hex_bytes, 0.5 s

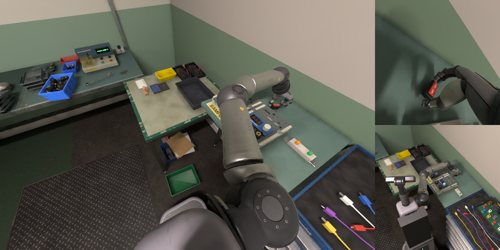R 472 475 474, 0 100 1, 100 0 -4, 50, tips 13 8 105, 20 70 105, 5 70 105, -9 34 55. Base. Head -26 54. Camera 504, 0 81 59, 100 0 0

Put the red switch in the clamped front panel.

8047FD80E80080080095780284280080079E8017FF79B801800800800800800800800800
